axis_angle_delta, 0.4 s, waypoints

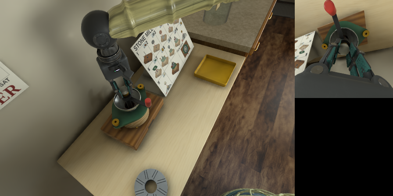R 848 -25 233, 1 -1 -100, 47 88 0, 27. Camera 525 183 675, 41 -41 -82, -80 -58 -12

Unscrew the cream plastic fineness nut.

position: 0.0 0.1 -0.2; rotation: -0.01 0.01 1.00 41.6; gripper: 3.7
